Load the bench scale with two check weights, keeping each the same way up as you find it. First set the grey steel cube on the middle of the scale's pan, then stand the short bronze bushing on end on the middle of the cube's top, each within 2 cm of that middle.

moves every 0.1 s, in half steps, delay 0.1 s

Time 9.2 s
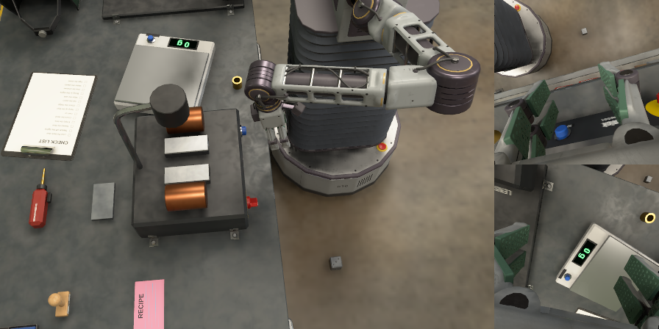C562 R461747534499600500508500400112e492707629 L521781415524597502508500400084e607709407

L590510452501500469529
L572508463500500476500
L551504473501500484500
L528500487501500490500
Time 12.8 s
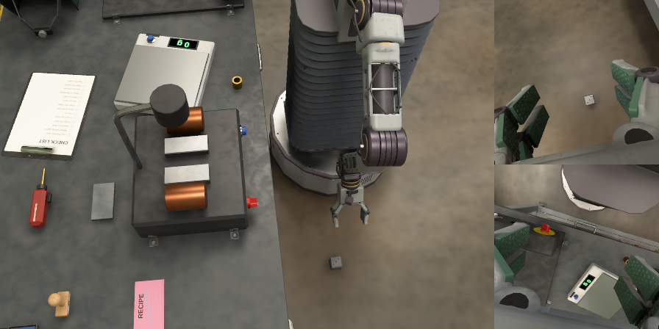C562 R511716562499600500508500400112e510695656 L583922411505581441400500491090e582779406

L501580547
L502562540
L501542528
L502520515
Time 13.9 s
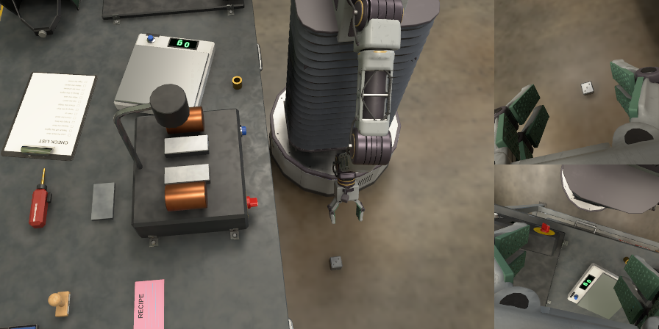C562 R512716562499600500508500400112e510695656 L584935418505581441400500492090e580795415

R504496504
hold
hold
hold
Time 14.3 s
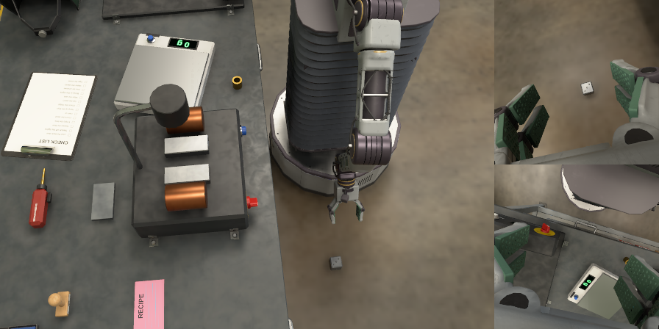C562 R512715562499600500508500400112e511695656 L584935418505581441400500492090e580795415

R503500503 L501500501
R503508503e503508500 L501508501e494510500
R502518504e501518499 L501516501e496520499
R500526503e500528497 L500524500e499528499
R501530501e500534497 L501530499e499534499
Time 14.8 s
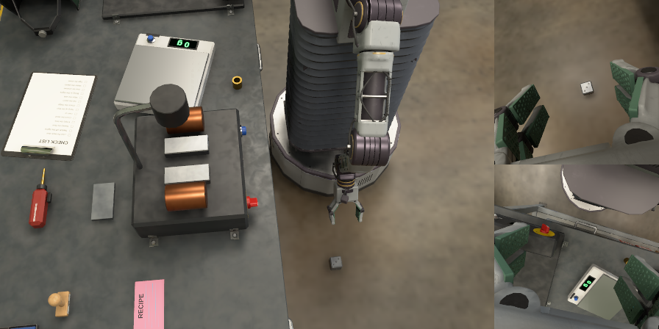C562 R512719562499600500508500400112e511698656 L584939418505581442400500492090e580799416

R503538503e499542499 L501538501e500542500
R503546503e497544500 L500544503e500546503
R503548503e497544500 L500546500e499546504
R502542504e497542500 L501542501e500544503
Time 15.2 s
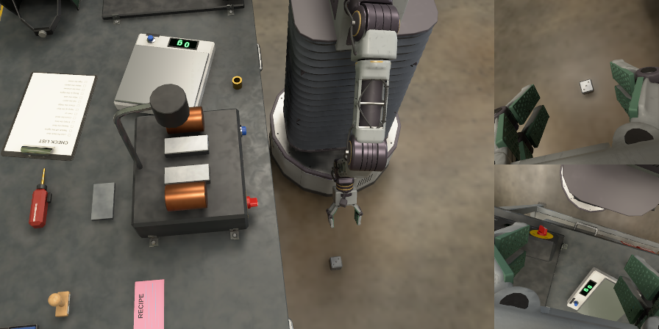C562 R512729562499600500508500400112e511708656 L583949418505581441400500492090e580809416

R502538504e499540499 L501538501e500540500
R503536503e499540499 L501536501e499538499
R503536503e499540499 L500536500e499540499
R503536503e500540497 L501536501e500540497
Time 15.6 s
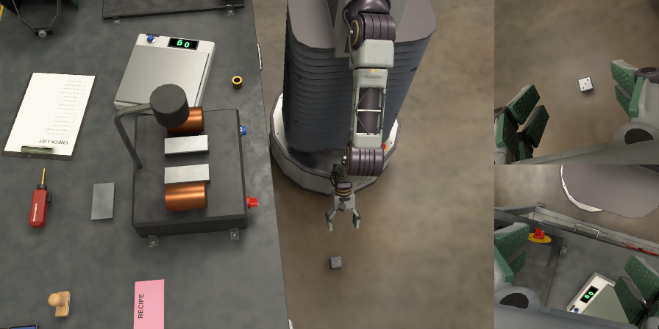C562 R512738562499600500508500400112e511717656 L584958418505581441400500492090e579818416

R501538501e500542497 L500536503e501540499
R501540501e497542497 L500540500e500542500
R503538503e499542499 L500538500e500540500
R503540503e499542499 L501538501e500540500
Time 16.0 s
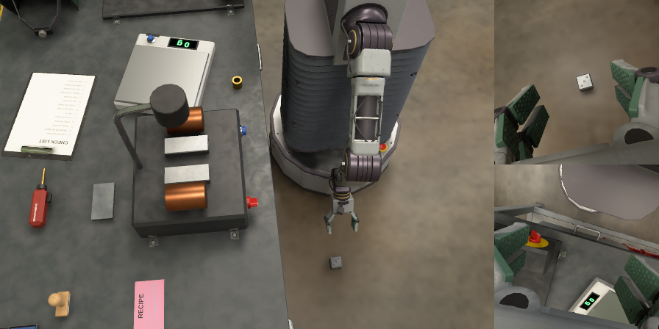C562 R512747562499600500508500400112e511726656 L584967418505581441400500492090e580827416

R503538503e499540499 L501538501e499540499
R502540504e499542499 L500540500e499542501
R500538503e499540499 L500536500e500540500
R501536501e500538497 L501534501e500538497
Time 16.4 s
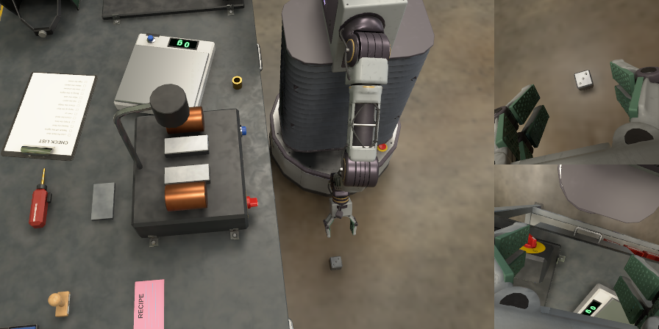C562 R512756562499600500508500400112e511735656 L584977418505581441400500492090e580836417

R503536503e500540497 L501536501e500540497
R503540503e499544499 L500540500e500542500
R501540501e499542499 L500538500e500540500
R501538501e499540499 L500536500e500540500
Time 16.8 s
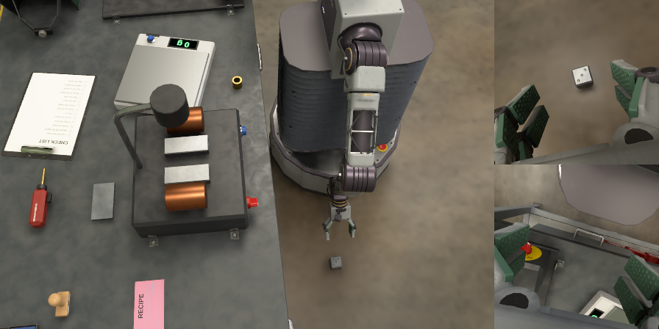C562 R512766562499600500508500400112e511745656 L584986418505581441400500492090e580846416

R503536503e499540499 L500536500e499538499
R503536503e499540499 L500538500e500540500
R502538504e499540499 L500536500e500540500
R500536503e499538499 L501534501e499538499
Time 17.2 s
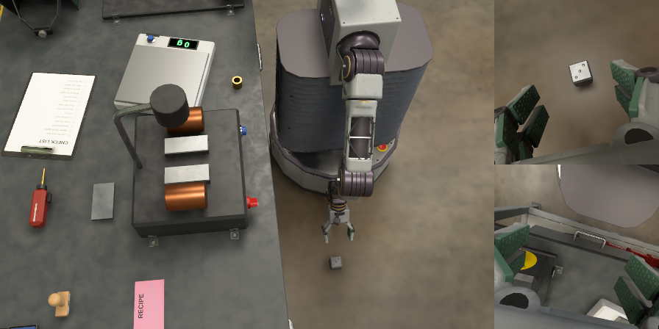C562 R512774562499600500508500400112e511753656 L584994418505581441400500492090e580854416

R501536501e499538499 L501536501e500538500
R503534503e500538497 L500534500e500538500
R503532503e500536497 L500530500e500534497
R501526501e501534496 L500524500e500530494
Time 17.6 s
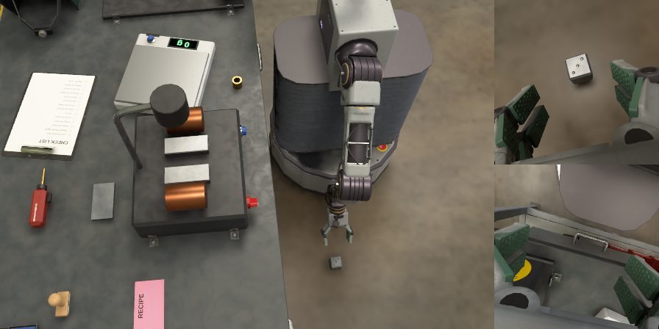C562 R512783562499600500508500400112e511762656 L584999418505581441400500492090e580863416

R501516501e501526496 L500516500e500522494
R503510503e500514497 L500510500e500514497
hold
hold
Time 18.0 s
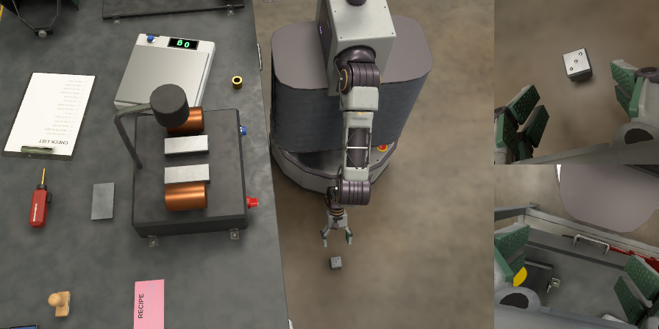C562 R512786562499600500508500400112e511765656 L584999418505581441400500492090e580866415

hold
hold
hold
L500502492507500501492
L501508482514500502500
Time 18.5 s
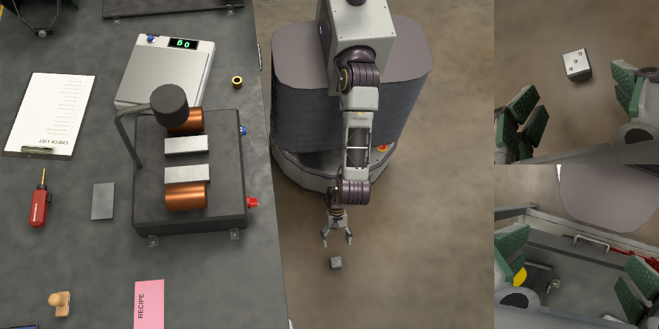C562 R512786562499600500508500400112e511765656 L584999418505581442400500492090e580865415

L500512473521500503500
L500514470527500503500
L501514463531500504500
L501516463534500504500
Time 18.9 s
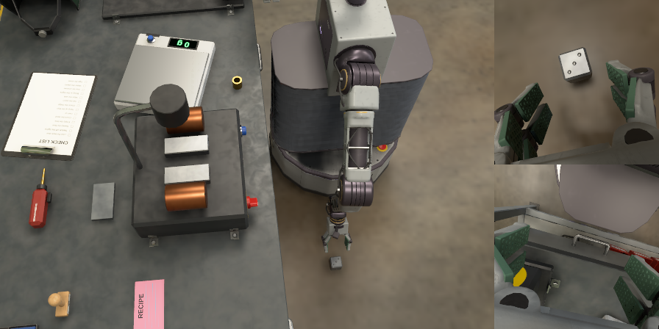C562 R512786562499600500508500400112e511765656 L584999412504590457400500491082e581859411

L501520466534500504500
L500524470534500504500
L502528474533500503500
L500532479533500503500
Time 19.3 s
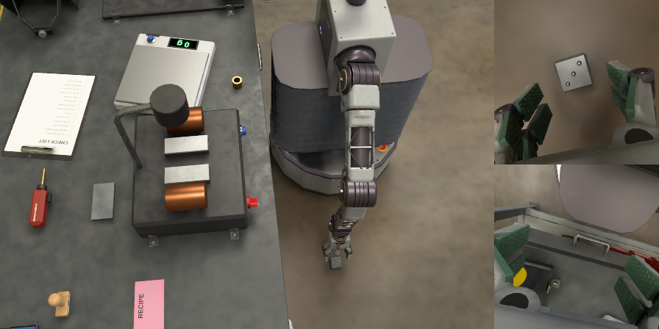C562 R512786562499600500508500400112e511765656 L584999405501598482400500491082e583859411

L501536484527500503500
L502538489520500502500
L501534496
L500526497
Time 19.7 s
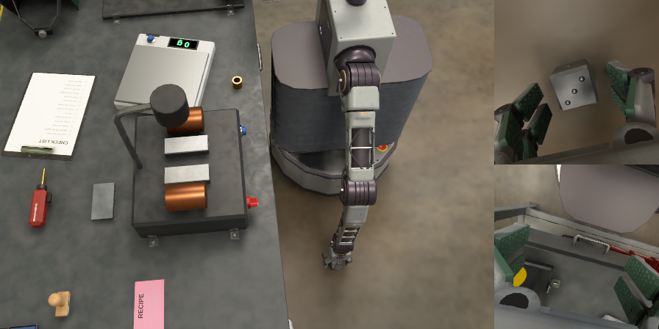C562 R512786562499600500508500400112e511765656 L584999402500600500400500491082e584868417

L501512499
L500502500500500500500
hold
L500496500500500500460
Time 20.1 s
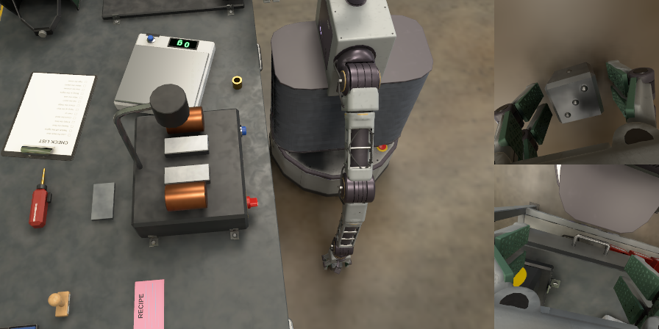C562 R512786562499600500508500400112e511765656 L584999401500600501400500491082e584871419

L500496500499500501460
L499498499499500501460
L500498500500500500460
L500496500500500500460
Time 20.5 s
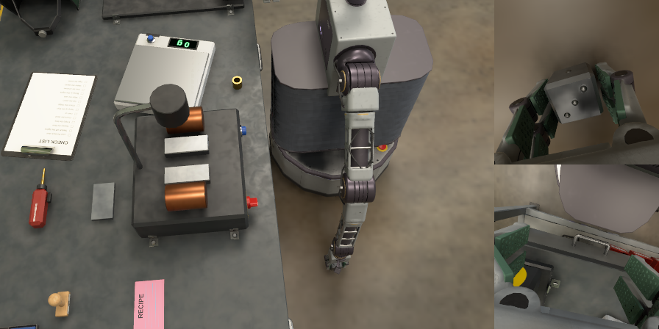C562 R512786562499600500508500400112e511765656 L584999401500600500400500491050e584871419

L500496500500500500490
L500496500500500500490
L500496500500500500490
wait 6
L499496499
hold
hold
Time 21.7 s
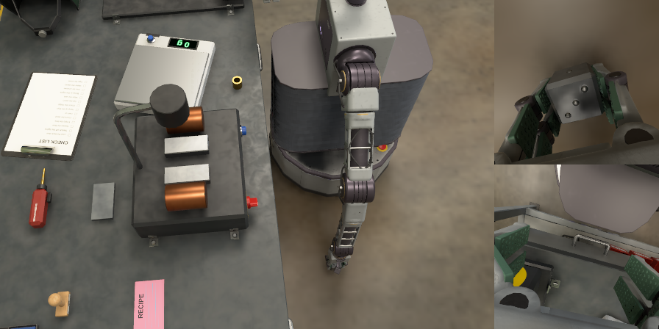C562 R512786562499600500508500400112e511765656 L584999401500600500400500491050e584871419

hold
R501496501
R501490501e498492496 L501490499e500494500
R500482503e499484499 L501480499e500484500
R502474504e499476499 L501470499e500476500
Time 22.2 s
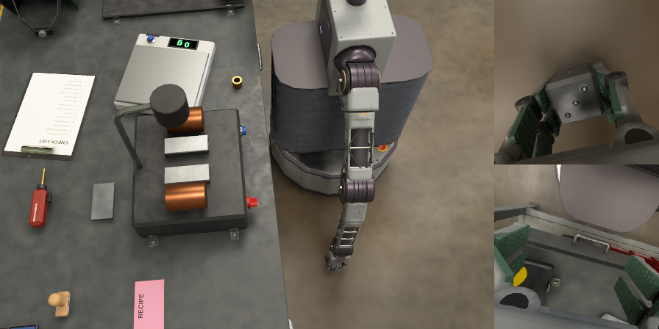C562 R512784562499600500508500400112e511764656 L584999401500600500400500491050e584869419

R503468503e499468499 L500464500e499468501
R503460503e498462496 L500456500e500458497
R501452501e498458496 L500448500e500450492
R501448501e498456496 L500444500e499446489
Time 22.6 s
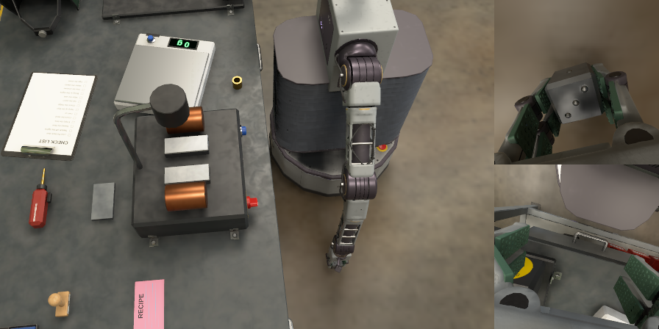C562 R512776562499600500508500400112e511756656 L584999401500600500400500491050e584860418

R503452503e498458496 L499448501e498450493
R502458504e499460499 L500454500e499458499
R500458503e499460499 L501456501e499460501
R501458501e498458496 L501456501e499460501
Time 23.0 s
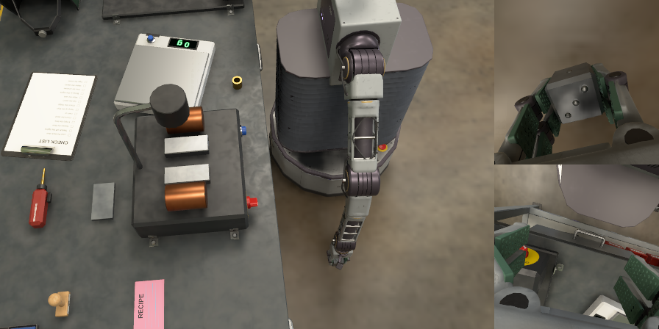C562 R512765562499600500508500400112e511746656 L584999401500600500400500491050e584850417

R503456503e498458496 L500454500e499458499
R503458503e499460499 L500456500e499460501
R503458503e499460499 L500456500e500460500
R500458503e499460499 L501454501e499458499
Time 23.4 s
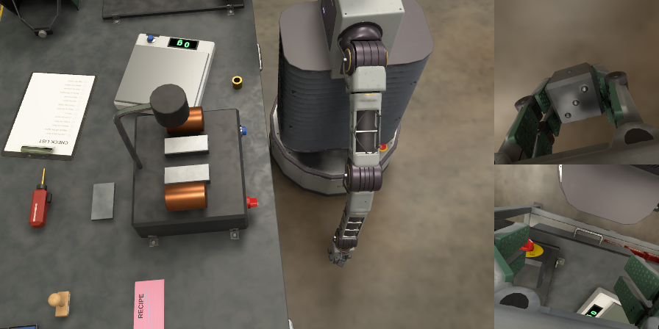C562 R512757562499600500508500400112e511737655 L584998401500600501400500491050e584841417

R500460503e499460499 L501456499e499460501
R503458503e497458497 L501454501e499458501
R503454503e498456496 L501452501e499456499
R503456503e500458497 L499454499e499458499
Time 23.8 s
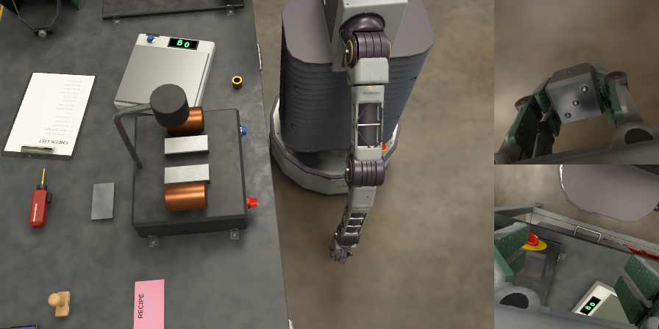C562 R512748562499600500508500400112e511728655 L584989401500600500400500491050e584831417

R503460503e499460499 L500458500e499462501
R503458503e497460497 L501456501e500460500
R500460503e497460497 L501456501e499460501
R502460504e499458499 L500456500e499460501
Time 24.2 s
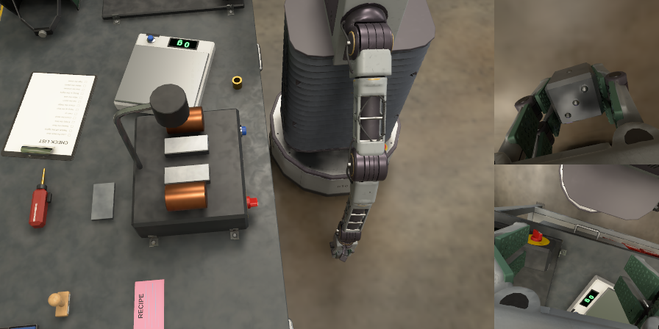C562 R512738562499600500508500400112e511719655 L584979401500600501400500491050e584823418

R503458503e499460499 L500456500e499460501
R503456503e498458496 L501454499e499458499
R503458503e498460496 L500454500e499458499
R503458503e497460497 L500456500e499460499
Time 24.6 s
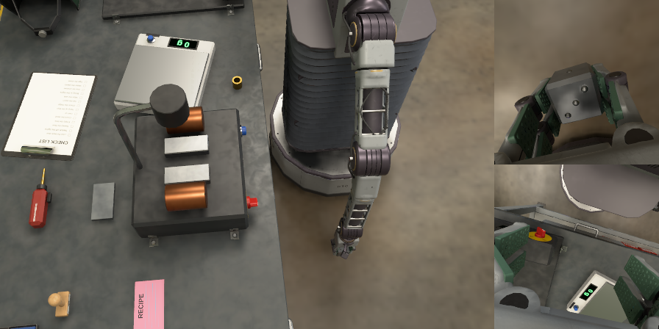C562 R512729562499600500508500400112e511710656 L584970401500600500400500491050e584814418

R502460504e497462497 L500458500e499462501
R502458504e500460497 L501456501e499460499
R503460503e500460497 L501456501e499460499
R503462503e497462497 L500458500e499464501
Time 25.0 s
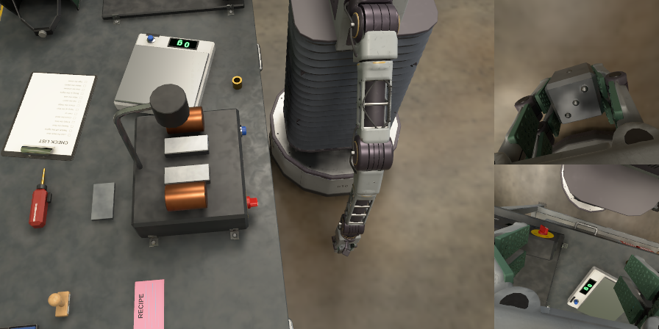C562 R512720562499600500508500400112e511701656 L584961401500600500400500491050e584805418

R501466501e496462499 L501464501e498470509
R500474503e497466500 L501470501e498478511
R502482504e499478499 L501480501e499486507
L500488500
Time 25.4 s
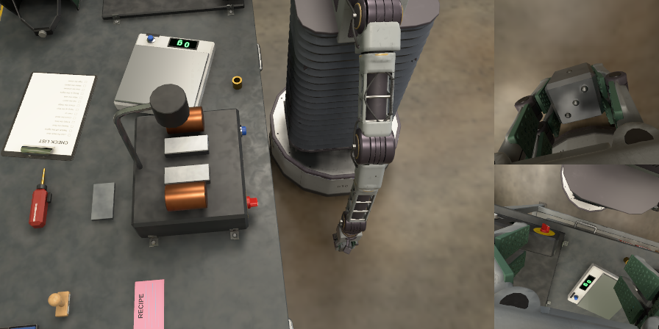C562 R512715562499600500508500400112e511694656 L584957401500600501400500491050e584800420

hold
L500492500
hold
hold
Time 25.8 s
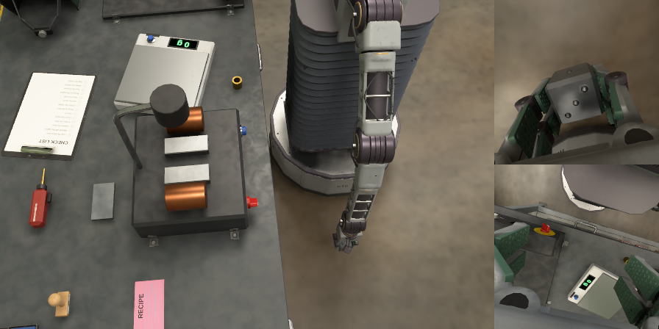C562 R512715562499600500508500400112e511695656 L584957401500600500400500491050e584800419

R503496503 L497472500
L494448500
L491428498
L490416499
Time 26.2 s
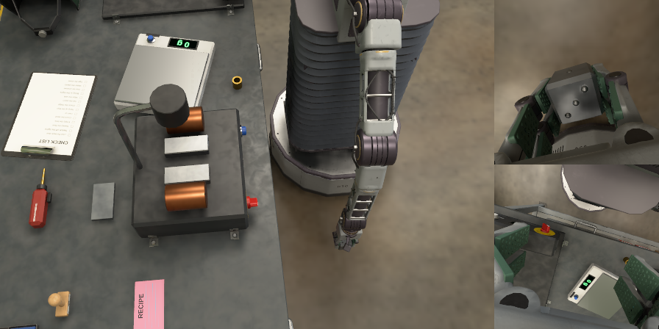C562 R512715562499600500508500400112e511694656 L582948401500600500400500491050e583789411

L490410499
L492414500
L492418500
L493428499e500434476
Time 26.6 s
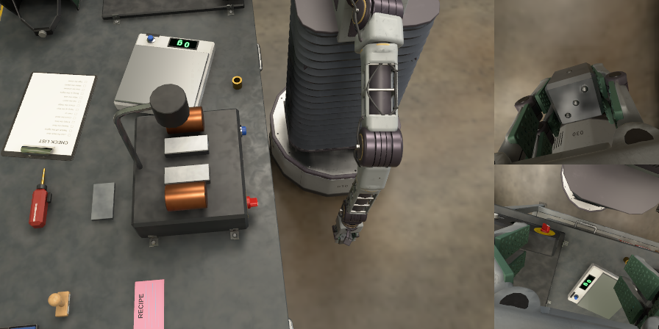C562 R512715562499600500508500400112e511694656 L580929400500600500400500491050e581770402

L496442502
L496444502
L494446500
L494448500e514456491
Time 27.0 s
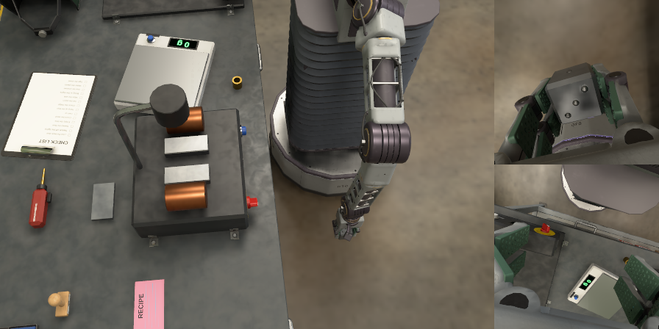C562 R512715562499600500508500400112e511694656 L579917400500600500400500491050e582759399

L494448500e528456493
L497448500
L496448502
L494446503
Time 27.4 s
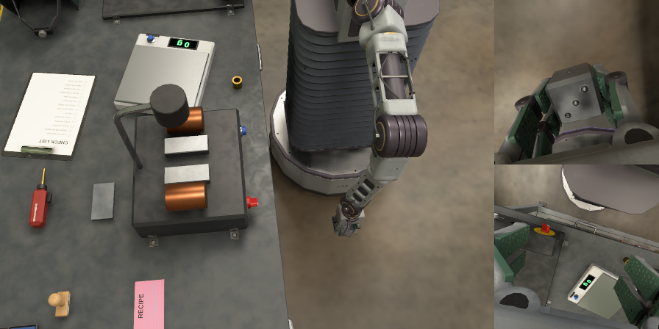C562 R512715562499600500508500400112e511694656 L577906400501600500400501491050e590749398

L493434502
L492418500
L490406499499500501500
L487398499
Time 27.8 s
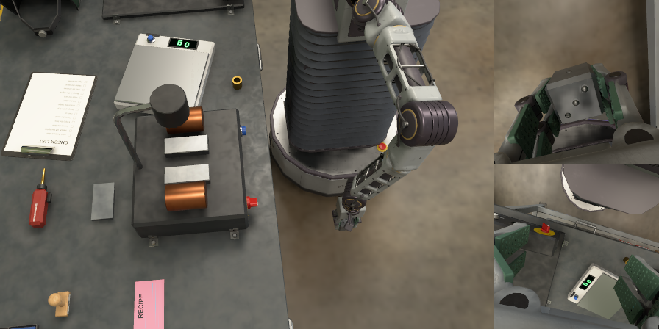C562 R512715562499600500508500400112e511694656 L575890400500600500400500491050e604735400

L487392499e561426528
L487390499e558428534
L487390499e554432538
L487390499500498500500e553436543
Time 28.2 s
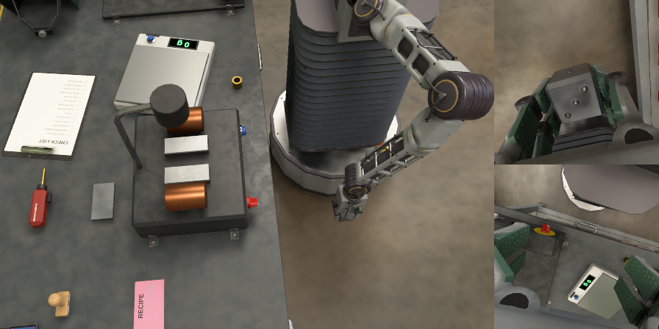C562 R512715562499600500508500400112e511694656 L572863399500600500400500491050e618718408

L487392499500494500500e546442544
L487388499500492500500e546444550
L487388499500490500500e544448553
L486390498501488501500e541456553
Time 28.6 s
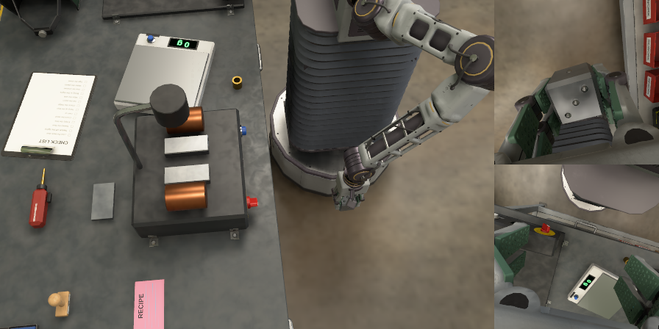C562 R512715562499600500508500400112e511694656 L569839399500600500401500484050e629705419

L487390496501486501500e539462555
L487388496500486500500e538468553
L490408499500488500500
L494444500
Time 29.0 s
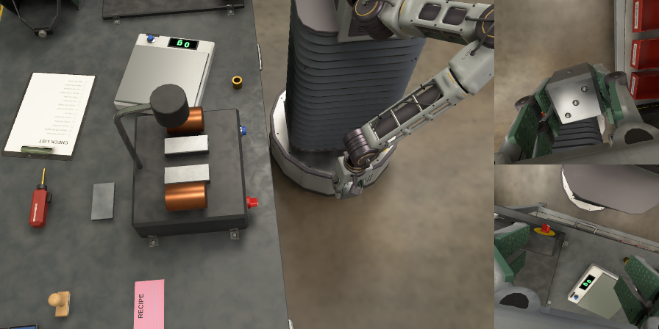C562 R512715562499600500508500400112e511694656 L566819399500600500403500476050e637697431

L497474497500496500500
L497480497
L499478499500498500500
L501478501500498500500
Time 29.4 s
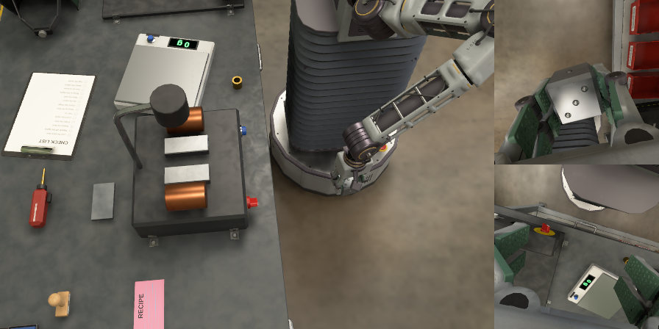C562 R512715562499600500508500400112e511694656 L565815398500600501403500474050e638696433

L500478503499498501500
L500478503499498501500
L499480501500498500500e510508504
L499480501500498500500e513516504
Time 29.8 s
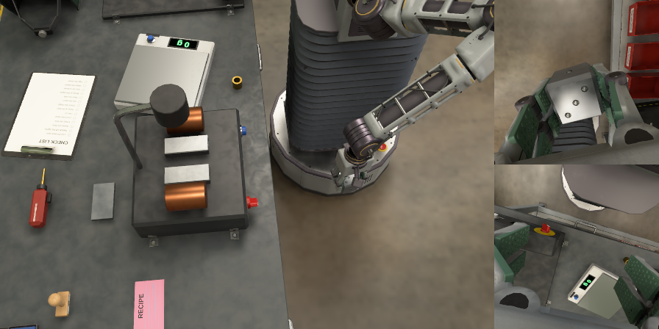C562 R512715562499600500508500400112e511694656 L565811398500600500404500472050e640696435

L499478501500498500500e526534504
L501478501500498500500e543560504
L501478501500496500500e550582502
L499478501e544588499
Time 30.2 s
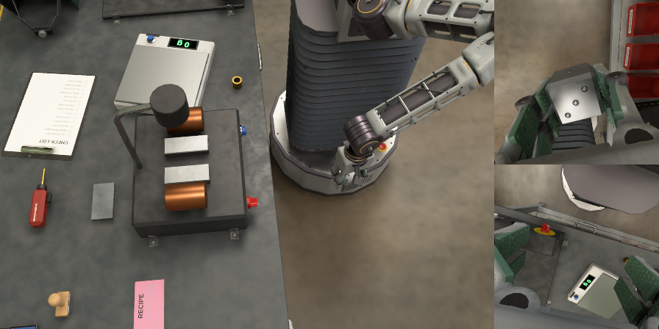C562 R512715562499600500508500400112e511694656 L565807398500600500405500470050e649708437

L497478503500498500500e534590498
L497474503500498500500e525586499
L497474503500496500500e513562498
L497474503e501534496
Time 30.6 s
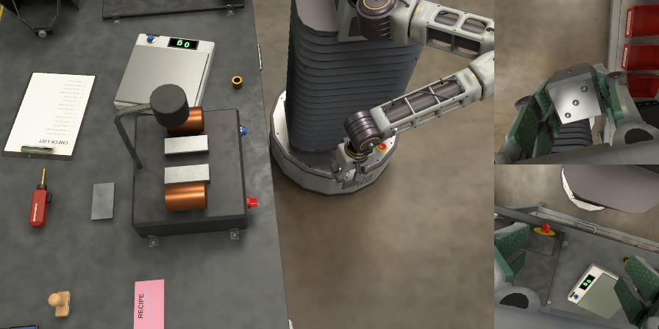C562 R512715562499600500508500400112e511694656 L564802398500600500405500468050e655726437

L496474504500498500500e501522496
L497472503500496500500e503518497
L497472503e497514494
L497474503500498500500e497508494
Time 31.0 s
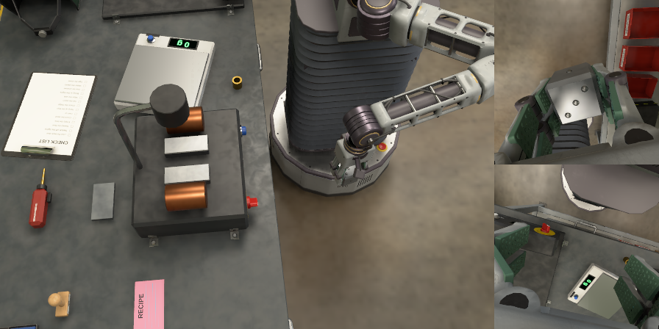C562 R512715562499600500508500400112e511695656 L562797398500600500406500466050e656730437

L496472504500498500500e497502494
L482448511500494500500e491496486
L466418520500488500500e479494473
L449412532500486500500e467490459
